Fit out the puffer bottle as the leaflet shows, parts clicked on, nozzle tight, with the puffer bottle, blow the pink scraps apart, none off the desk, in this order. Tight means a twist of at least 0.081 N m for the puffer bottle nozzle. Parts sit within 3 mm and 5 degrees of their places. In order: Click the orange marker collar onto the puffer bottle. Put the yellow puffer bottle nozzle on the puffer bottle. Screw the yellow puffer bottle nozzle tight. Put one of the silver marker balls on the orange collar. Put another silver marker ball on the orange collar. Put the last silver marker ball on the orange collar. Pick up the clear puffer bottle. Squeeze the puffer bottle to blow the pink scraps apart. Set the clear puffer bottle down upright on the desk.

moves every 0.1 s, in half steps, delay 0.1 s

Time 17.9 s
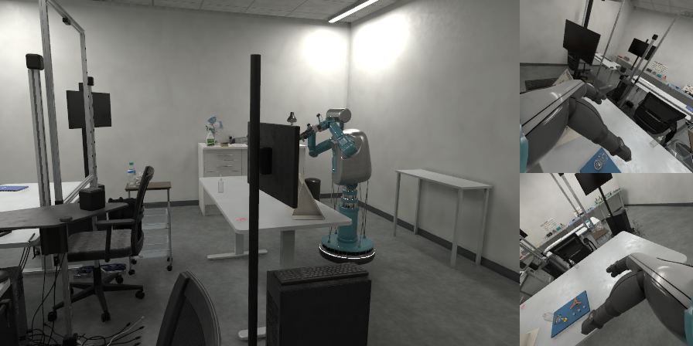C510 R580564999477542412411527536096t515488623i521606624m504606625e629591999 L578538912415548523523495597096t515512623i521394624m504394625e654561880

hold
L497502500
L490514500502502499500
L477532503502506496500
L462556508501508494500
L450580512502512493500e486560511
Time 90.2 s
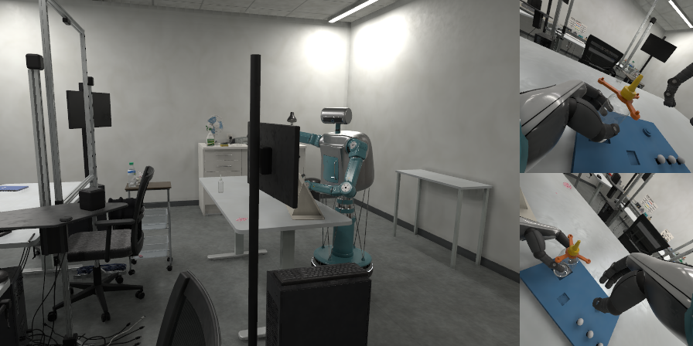C510 R542622941500600500416500446030t515524624i524569625m506569625e560550999 L543639912460534585591500542026t515474624i524434625m506432625e646624844

R513580538500464500500e536558553
R508568529500472500500
R508550519500480500500
R505530512500488500500
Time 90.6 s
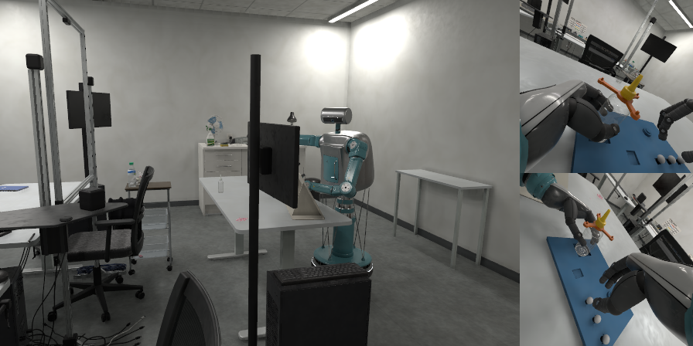C510 R545637948500600501432500427030t515524624i524569625m506569625e566559999 L543639912460534585591500542026t515474624i523434625m506432625e646624844

hold
R500502500
hold
hold
R500514500497500500500
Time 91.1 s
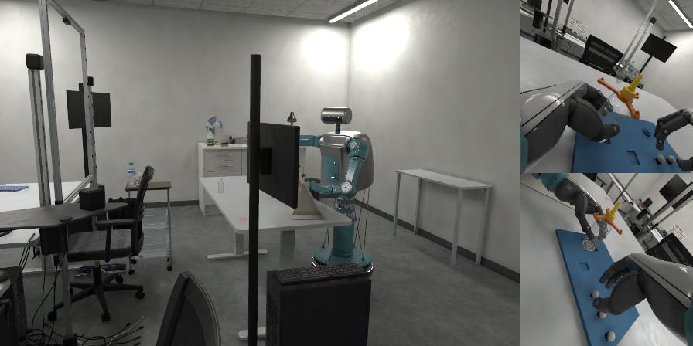C510 R545640949500600501435500424030t515524624i524569625m506569625e566560999 L543639912460534585591500542026t515474624i523434625m506432625e646624844

R499526498
R499530498
R499524498
R502514499
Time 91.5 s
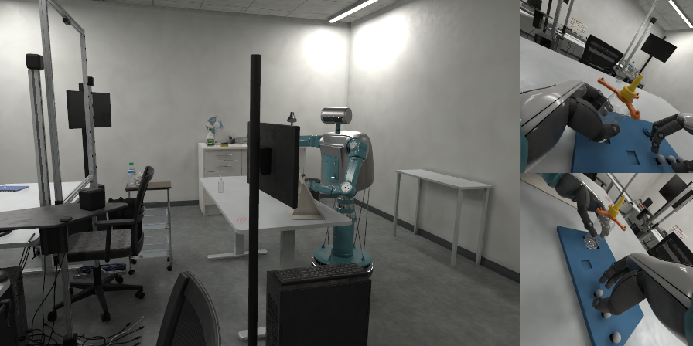C510 R545645949500600499435500424030t515524624i524569625m506569625e565562999 L543639912460534585591500542026t515474624i523434625m506432625e646624844

hold
R501502502
hold
hold
Rt500505500i500495500m500495500
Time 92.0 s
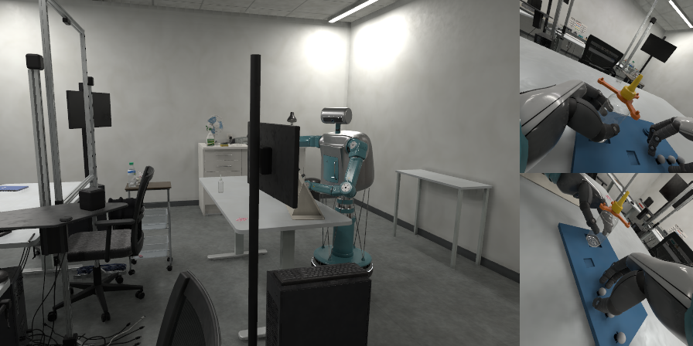C510 R545646949500600499435500424030t515524624i524569625m506569625e565563999 L543639912460534585591500542026t515474624i523434625m506432625e646624844

hold
Rt500505500i500495500m500495500
Rt500504500i500495500m500495500
Rt500504500i500495500m500495500
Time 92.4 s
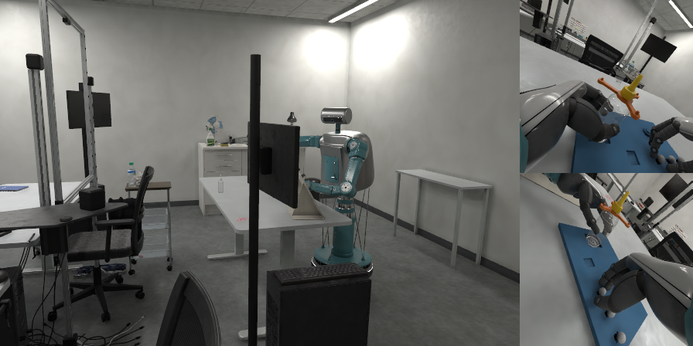C510 R545646949500600499435500424018t515530624i524563625m506563626e565563999 L543639912460534585591500542026t515474624i523434625m506432625e646624844

Rt500504500i500495500m500495500 Lt499490498i500504499
Rt500504500i500495500m500494500
Rt500504500i500495500m500494500
Rt500499500i500494500m500500499
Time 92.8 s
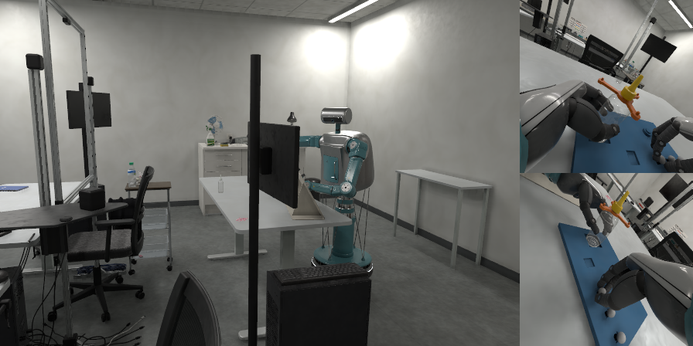C510 R545646949500600499435500424009t515533625i524557626m507558626e565563999 L543639912460534585591500542027t515474624i524434625m506432625e646624844

hold
Rt500507498i499498499m500496498
Rt501513497i498498498m500493498
Rt501509498i499499499m500495499
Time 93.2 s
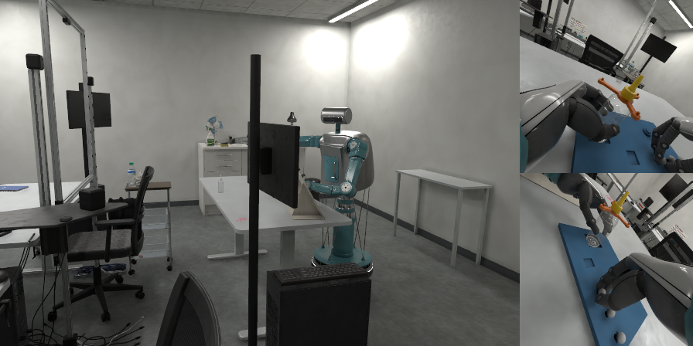C510 R545646949500600499435500424008t515534624i524555626m507557625e565563999 L543639912460534585591500542027t515475624i524434625m506432625e646624844

Rt501508498i499497499
Rt501509498m499494498
Rt501510497i499495498
R499492498
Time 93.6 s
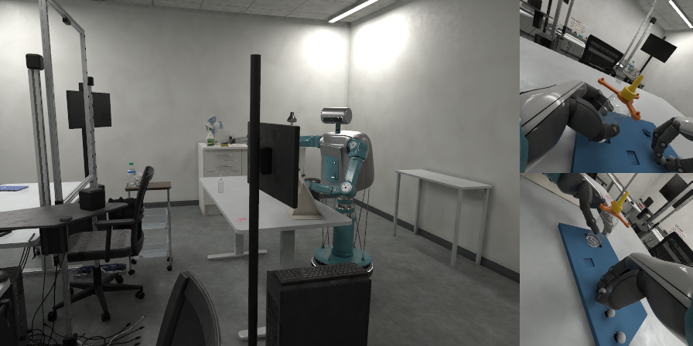C510 R545646949500600499435500424007t516534625i524555626m506557626e565563999 L543639912460534585591500542027t515475624i524434625m506432625e646624844

R499480498500498500500i499496498
R501458494500492500500m500494497
R503436487500486500500e509476511
R503418479500478500500e508470509
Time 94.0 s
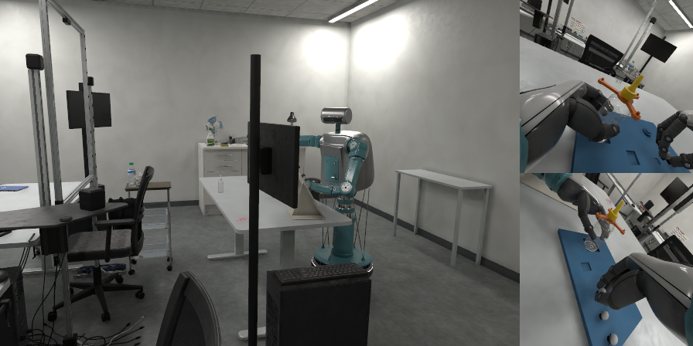C510 R545638948500600499439500421007t516534624i524555625m507557626e566559999 L543639912460534585591500542027t515475624i524434625m506432625e646624844

R504408471500472500500e501464502
R506410457500466500500
R509420438500458500500t500512496i499495498m499493497 L499502498499498498500
R512438423502452499500t499510497i499496499m499494497 L499502498500498497500
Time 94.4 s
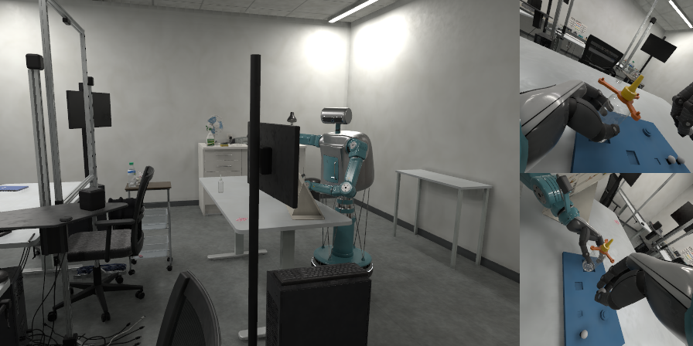C510 R547620939500600499460499408007t516534624i524555625m506557625e564551999 L543639912460534585590500543027t515475624i524434625m506432625e646625845

R514458410502452499500 L498502501502496496500
R515478408499454498500t499509497 L497502500
R514496410499458498500e456486409 L497502500500498497500
R513512430499468498500e468496426 L497502500499498496500
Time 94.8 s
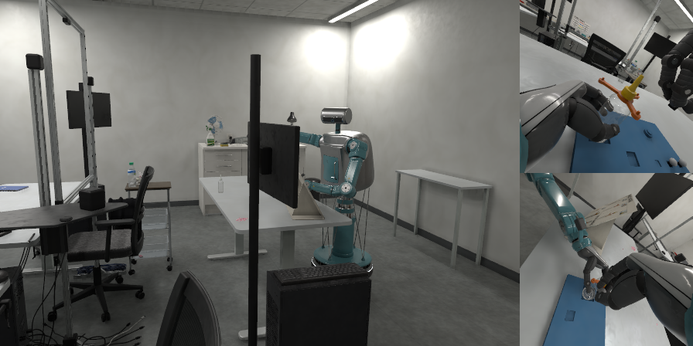C510 R550614920501600500492500400007t515534624i524555625m506556625e554545999 L542640912459535584590497544027t515474624i524434625m506432625e646625846

R507522458498482501500t500512496m500493497
R503522485498492501500t500510497 L500502500500498497500
Rm500494498
hold
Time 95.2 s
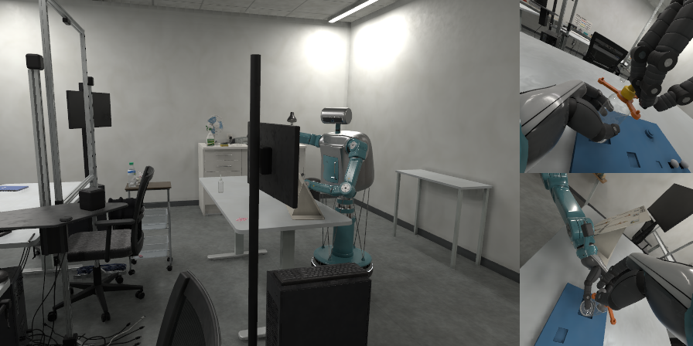C510 R551618915500600500501500400007t515534624i524555625m506557625e551546999 L542640912459535584589495545027t515474624i524434625m506432625e646625846

Rt499509497
hold
R499500498
R497504500504500499500
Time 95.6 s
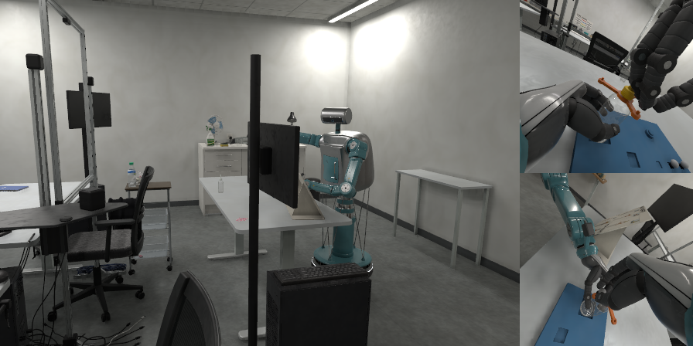C510 R551618915500600499501499400007t515534624i524555625m506557626e551546999 L542640912459535584589495545027t515474624i524434625m506432625e646625846

R497508500506500498500
R497510500
R497510500
R498510501
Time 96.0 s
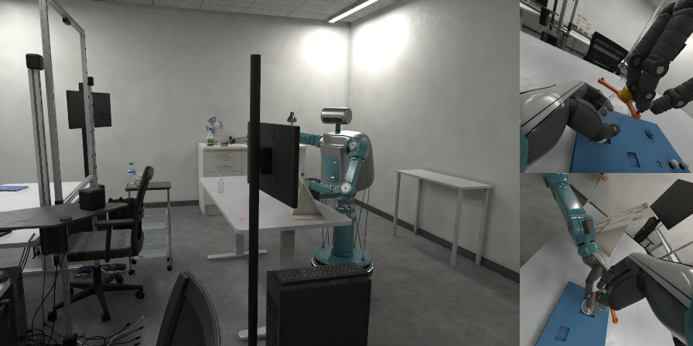C510 R550620915501600502501502400007t515534624i524555625m506557626e550547999 L542640912459535584589495546027t515474624i524434625m506432625e646625846

R500512500
R500514500t500511497m500492496
R500510500t500509498i499497499m500493497
R500500500t500511497i499496499m499492496 L500500500
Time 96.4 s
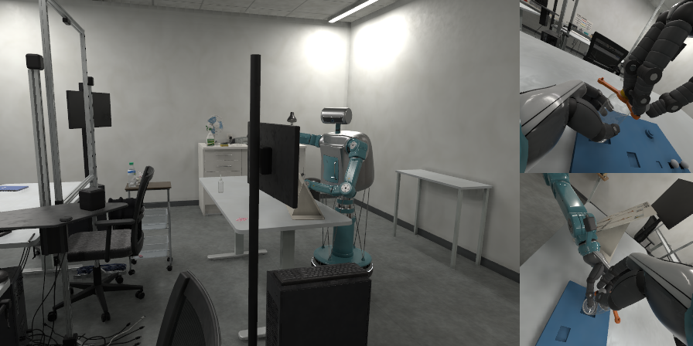C510 R550621915501600502501502400007t515534624i524555625m507556625e550548999 L542640912459535584589495546027t515474624i524434625m506432625e646625846

Rt500512496
hold
Ri499496498
hold
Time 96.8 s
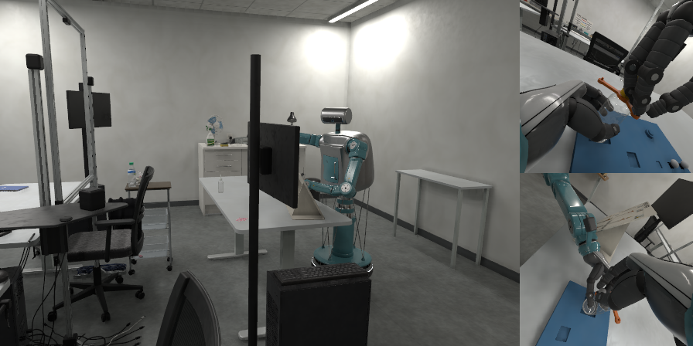C510 R550621915501600502501502400007t515534624i524555625m506556625e550548999 L542640911459536584589495545027t515474624i524434625m506432625e646625846

hold
Rt500509498i499497499m500494497
R498500501t500504499i500499500m500498499
Rt500499500i500501500m500501500
Rt500499500i500501500m500501500
Rt500498500i500502500m500501500
Rt500498500i500502500m500502500
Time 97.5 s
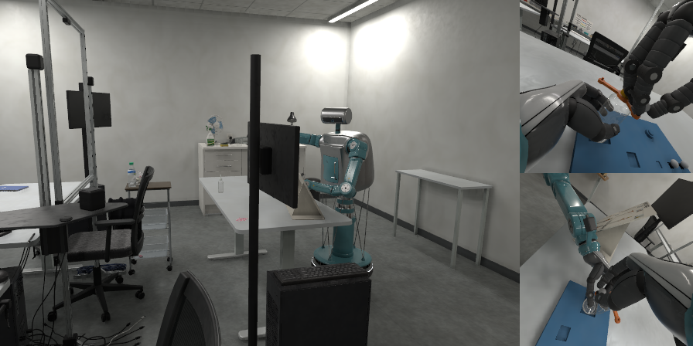C510 R550621915501600502501502400010t515533624i524557626m506558626e550548999 L542640912459536584589495545027t515474624i524434625m506432625e646625846

Rt500495500i500506500m500506500
Rt500495500i500509500m500508500
Rt500497500i500507500
hold
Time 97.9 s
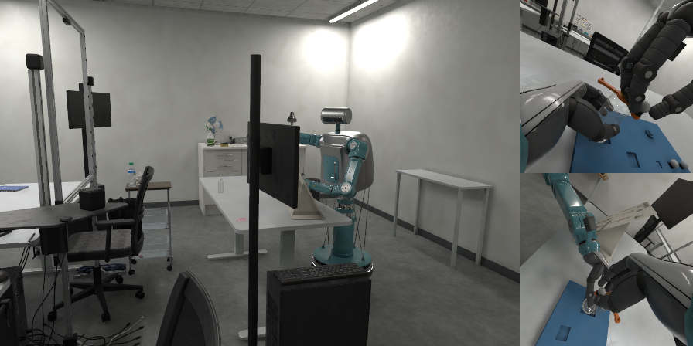C510 R550621915501600502501502400022t515528624i524564626m506565626e550548999 L542640912459536584589495546027t515474624i524434625m506432625e646625846

Rm501501500
R500488500
R498472501503502500500
R497464513500508500500
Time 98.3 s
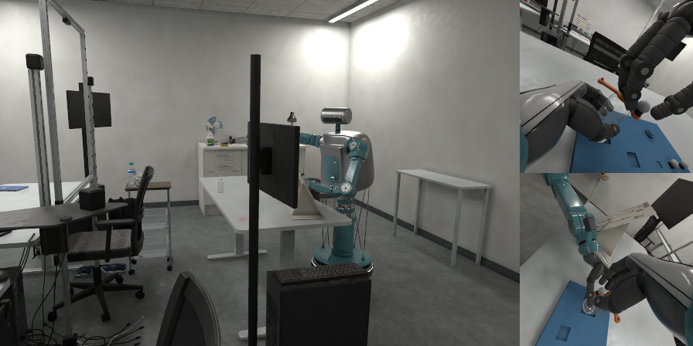C510 R550619915501600502501502400024t515527624i524566626m507566626e551546999 L542640912459536584589495546027t515474624i524434625m506432625e646625846

R495466532500518500500
R490480560500532500500
R485498582500546503500
R484514594498552501500
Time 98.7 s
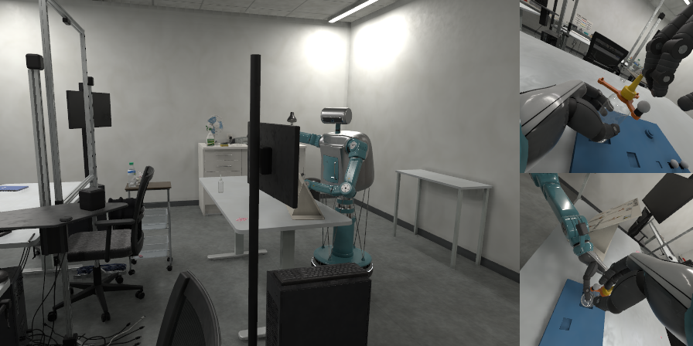C510 R548614924501600502484502401024t515527624i524566626m507566626e556545999 L542640911459535584589495545027t515474624i524434625m506432625e646625846

R483526596498552501500 Lt498489497m500505499
R484536591500548500500e551532572
R485546582501546502500e548530562
R486554571501540502500
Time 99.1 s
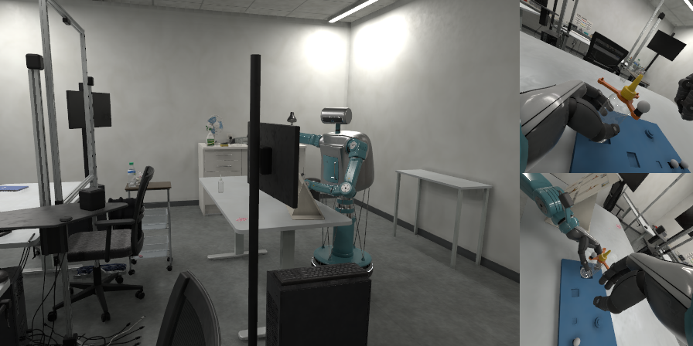C510 R545620943501600501449501414024t515527624i524566626m507566626e567552999 L542640912459536584589495545027t515474624i524434625m506431625e646625846

R487564563501534502500
R489570550500528500500
R492568538500522500500
R494554528501514502500
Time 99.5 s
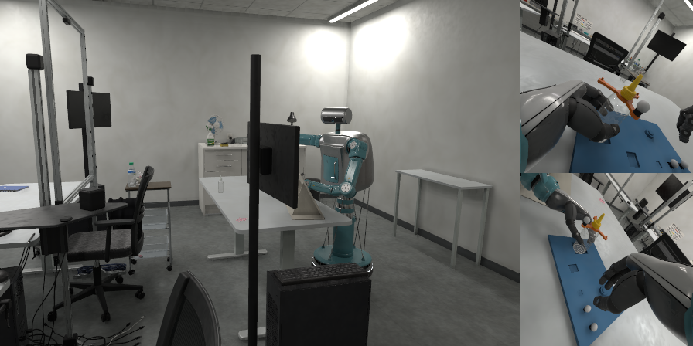C510 R543633955501600500430501428024t515527624i524566626m507566626e572559999 L542640912459536584589495546027t515474624i524434625m506431625e646625846

R495536519500510503500
R498518510
R500508503500502500500
hold
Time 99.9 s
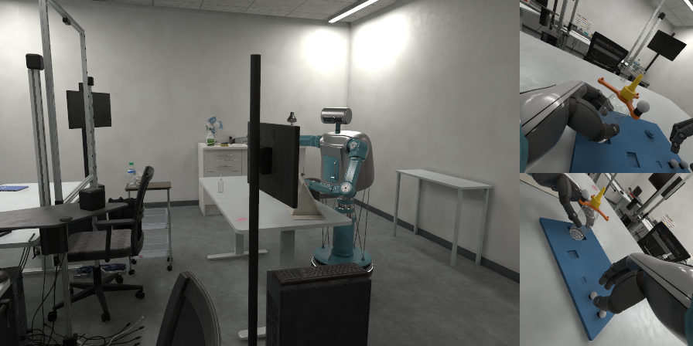C510 R542640959500600500426500433024t515527624i524566626m507566626e573561999 L542640912459536584589495546027t515474624i524434625m506431625e646625846

R500500500
hold
R500506500
R502518499
R502528499499498498500
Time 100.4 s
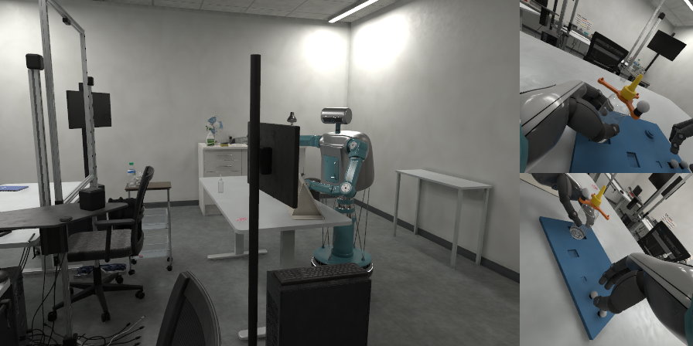C510 R542641959500600500426500433024t515527624i524566626m507566626e572561999 L542640912459536584589495546027t515474624i524434625m506431625e646625846

R502530499
R502522499
R500512500
hold
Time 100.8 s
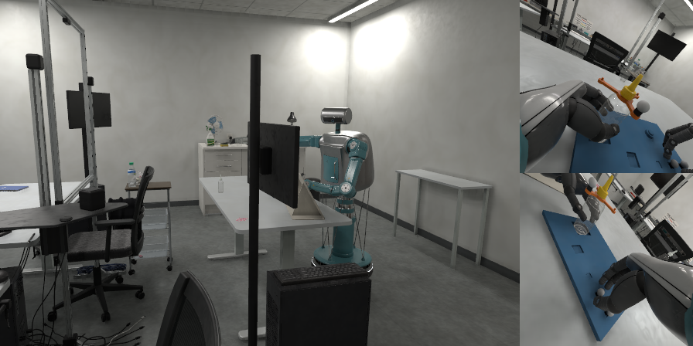C510 R543646959500600500427500432024t515527624i524566626m507566626e571563999 L542640912459536584589495546027t515474624i524434625m506431625e646625846

hold
hold
Rt500505500i500494500m500494500
hold
Rt500505500i500494500m500494500
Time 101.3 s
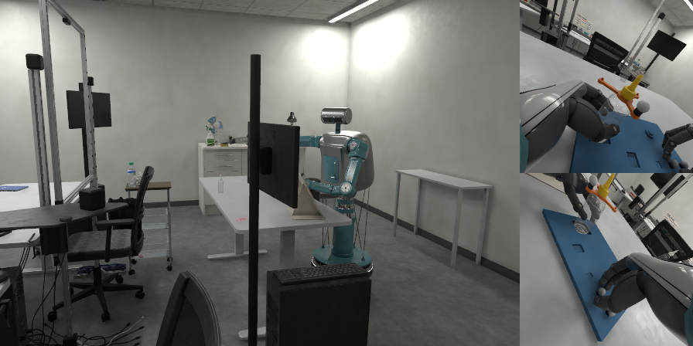C510 R543646959500600500427500432017t515531624i524562626m507562626e571563999 L542640912459536584589495546027t515474624i524434625m506431625e646625846

Rt500504500i500494500m500494500
Rt500504500i500494500m500494500
Rt500502500i500494500m500496500
Ri499498499m500498499
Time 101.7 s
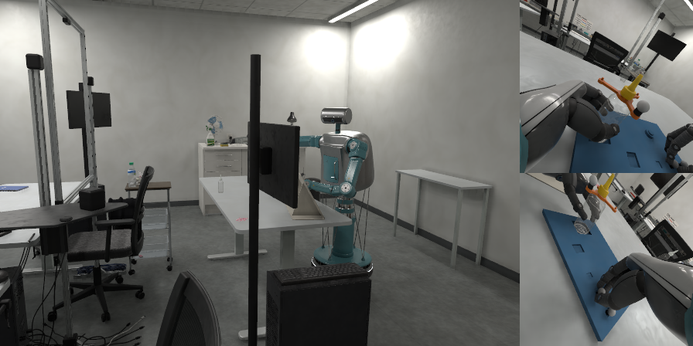C510 R542646959500600500427500432009t515533625i524556626m507557626e571563999 L542640912459536584589495546027t515474624i524433625m506431625e646625846

R500500500t500507498i499497499m499496498
Rt501512496i499496498m499494497
Rt501515495i499494498m499493497
Ri498493497
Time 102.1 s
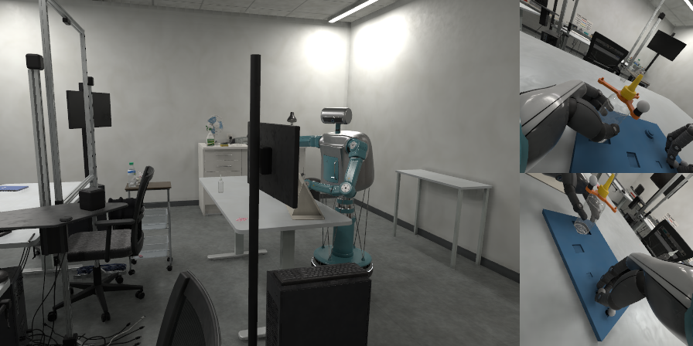C510 R542646959500600500427500432007t515535624i524556626m506557626e571563999 L542640912459536584589495546027t515474624i524433625m506431625e646625846

Rm500492496
R499494498t501509497i499495498m500494497
R499482496
R496468483500498500500
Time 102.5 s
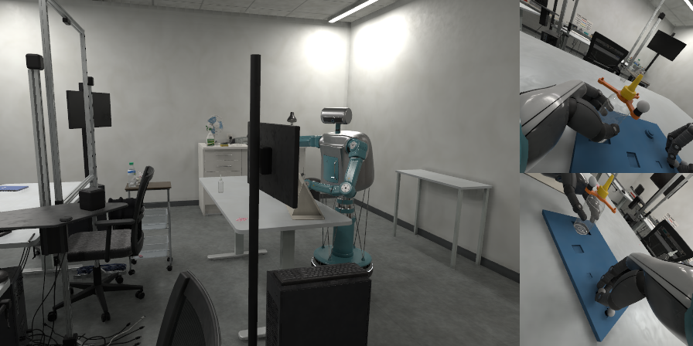C510 R542644958500600500427500432007t515534624i524555625m507556626e571562999 L542640912459536584589495546027t515474624i524433625m506431625e646625846

R491456464500494500500
R488446445500490500500
R485438432501488502500
R483432426500488500500
